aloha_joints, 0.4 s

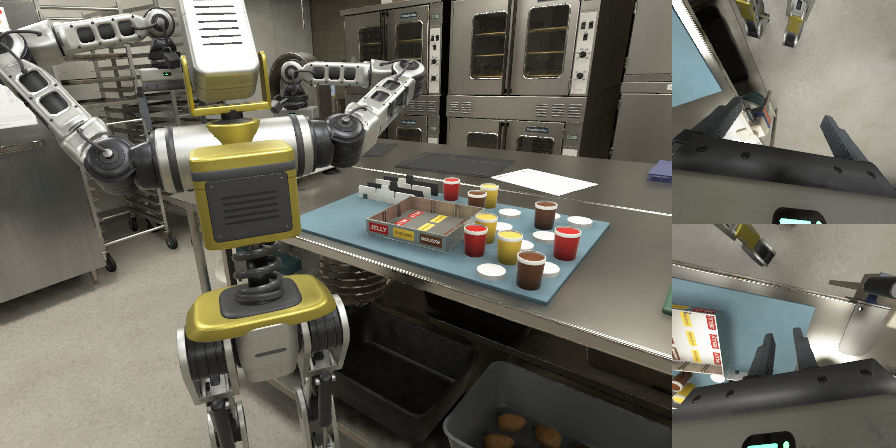R joints 123 54 -96 127 -62 95 -72, 311 -181 229, -1 0 -100, 57 82 0, 26. L joints 145 38 -95 116 -38 97 -100, 256 113 347, 0 0 -100, 0 100 0, 110. Torso joints 437. Base. Camera -835 53 465, 90 -25 -36, -29 -95 -6
[2.533, 0.667, -1.650, 2.022, -0.663, 1.702, -1.750, 1.00, 2.143, 0.937, -1.670, 2.210, -1.077, 1.660, -1.256, 0.24, 0.437, 0.000, 0.000, 0.000]

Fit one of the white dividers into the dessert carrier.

[2.533, 0.666, -1.650, 2.021, -0.663, 1.702, -1.751, 1.00, 2.069, 1.165, -1.804, 2.157, -1.284, 1.657, -1.098, 0.24, 0.437, 0.000, 0.000, 0.000]
